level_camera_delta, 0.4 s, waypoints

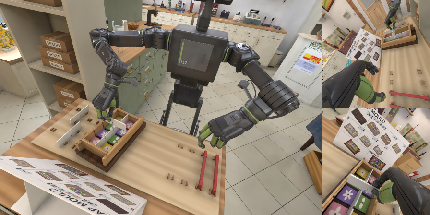R -187 499 500, 0 100 0, -45 0 -89, 0, tips 15 38 124, 23 52 126, 6 53 125, -10 43 56, -22 41 51. L 212 396 319, 0 100 0, 99 0 17, 60, tips 15 -9 125, 24 -84 125, 6 -84 126, -10 -40 66, -21 -39 59. Base. Camera 647, 6 64 77, 99 -10 0

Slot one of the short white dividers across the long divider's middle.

R500503501487507501501t502510496i498493497m500496498r500500500l500500500 L500500500500500500501t500500500i500500500m500500500r500500500l500500500 B500500500
